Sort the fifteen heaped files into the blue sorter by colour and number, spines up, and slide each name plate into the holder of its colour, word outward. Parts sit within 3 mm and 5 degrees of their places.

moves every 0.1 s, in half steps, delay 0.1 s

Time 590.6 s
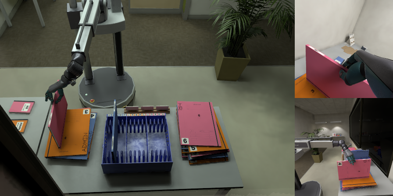C550 R374775465491592462405481477003t519547618i522568623m505564625r486607617l470592603e404734518

Rt505529478r498516492l499505497
Ri499484497m500487495r499516491l499505497
hold
hold
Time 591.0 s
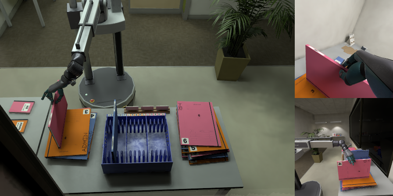C550 R374775465491592462405481477003t519547619i522567623m504563625r484625608l469598601e404734518

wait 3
R500498500
hold
hold
R506470500
R516440503
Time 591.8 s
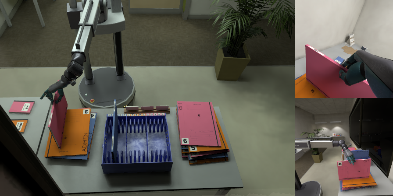C550 R375773465491592462405481477003t519547619i522567623m504563625r484629606l469599600e405732518

R543416511
R571406517500502500500
R587402521
R589404521500502498500
